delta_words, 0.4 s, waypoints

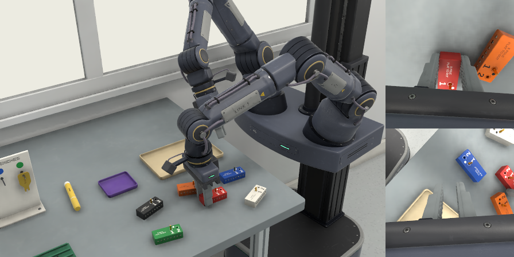R 64 685 1146, 34 87 -36, -19 -31 -93, 18. L 10 766 956, 9 99 5, -48 0 88, 29. Camera 784, -1 50 86, 100 3 0

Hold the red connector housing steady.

R right 9 down 9 near 24 tipnear 3 cw 10 tipright 6 L right 7 up 5 near 10 ccw 20 close 29
